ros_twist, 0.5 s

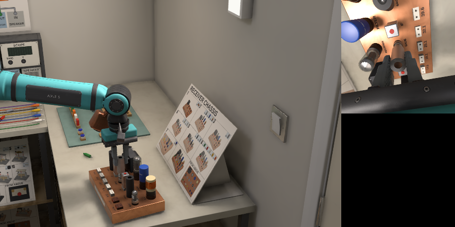R 125 -572 127, 0 0 -100, -49 87 0, 25. Base. Camera -1236 -869 948, 90 8 -42, 9 -100 0

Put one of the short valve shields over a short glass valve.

twist: {linear: {x: -0.001, y: -0.001, z: -0.023}, angular: {x: 0.00, y: 0.00, z: 0.00}}
gripper: {position: 0.000}
cmd_vel: {linear: {x: 0.000, y: 0.000}, angular: {z: 0.000}}
